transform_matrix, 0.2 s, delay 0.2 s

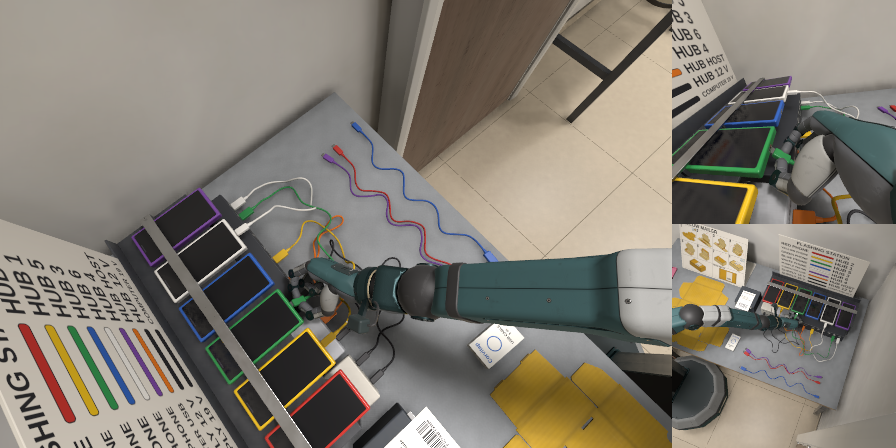R 646 541 93, 5 78 -63, 98 -15 -11, 1, tips 18 36 106, 20 57 108, 7 45 62. Base. Camera 538 502 719, 27 -16 -95, -64 -77 -5
matrix: 0.181 0.982 0.049 0.646 0.610 -0.151 0.778 0.541 0.771 -0.110 -0.627 0.093; gripper: 0.001; thumb: 0.018 0.036 0.106; index: 0.020 0.057 0.108; middle: 0.007 0.045 0.062
base: 0.000 0.000 0.000

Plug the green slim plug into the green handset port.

matrix: 0.182 0.982 0.051 0.647 0.611 -0.153 0.776 0.538 0.770 -0.110 -0.628 0.102; gripper: 0.000; thumb: 0.019 0.046 0.101; index: 0.021 0.049 0.103
